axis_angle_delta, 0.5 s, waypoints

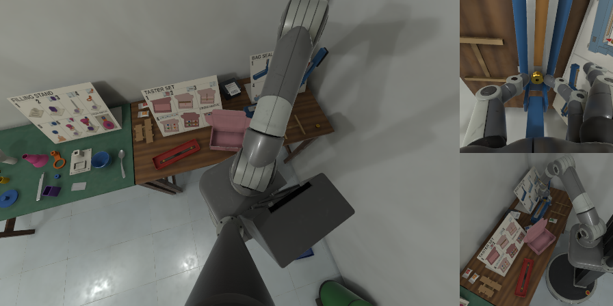R 408 -521 103, -6 -20 -98, 97 -26 0, 27, tips 0 -26 176, 30 95 176, 0 24 178, -30 100 175. Camera -12 128 913, 31 -19 -93, -51 -86 0

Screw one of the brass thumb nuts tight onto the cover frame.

position: 0.0 0.1 0.0; rotation: 0.01 0.01 1.00 35.4; gripper: 0.5; thumb: 0.0 1.3 -0.5; index: 0.0 1.5 -0.7; middle: 0.0 -2.0 -0.7; ring: 0.0 1.1 -0.7
